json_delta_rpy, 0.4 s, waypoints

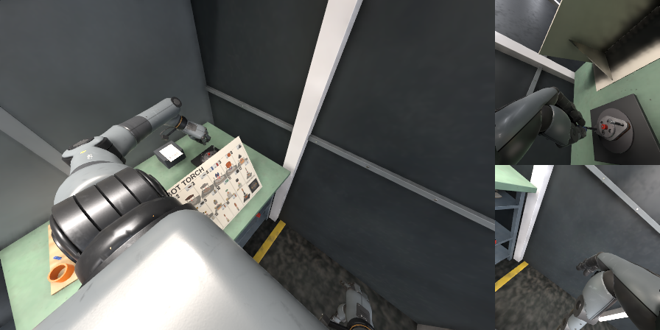R 293 -197 834, 1 1 -100, 100 0 1, 96, tips 17 -13 122, 29 106 123, 6 107 125, -18 107 121. L 438 626 950, 31 15 -94, -48 88 -2, 1, tips 17 -37 124, 24 -53 125, 6 -55 125, -13 -41 60. Base. Head 40 52. Camera 106 49 1545, 48 40 -78, 64 -77 0

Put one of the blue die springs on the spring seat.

{"right": {"position": {"x": 1.0, "y": 0.0, "z": -0.4}, "thumb": {"thumb_x": 0.0, "thumb_y": 0.1, "thumb_z": 0.0}, "index": {"index_x": 0.0, "index_y": -0.1, "index_z": 0.0}, "middle": {"middle_x": 0.0, "middle_y": -0.1, "middle_z": 0.0}, "ring": {"ring_x": 0.0, "ring_y": -0.1, "ring_z": 0.0}}, "left": {"position": {"x": -6.8, "y": 0.8, "z": -23.0}, "rotation": {"roll": -2.4, "pitch": 7.6, "yaw": 5.7}, "grip": 0.00, "thumb": {"thumb_x": 0.4, "thumb_y": -4.4, "thumb_z": -1.1}, "index": {"index_x": 0.1, "index_y": 2.3, "index_z": -1.0}, "middle": {"middle_x": 0.0, "middle_y": 2.6, "middle_z": -1.4}, "ring": {"ring_x": 0.1, "ring_y": 0.0, "ring_z": -0.1}}}
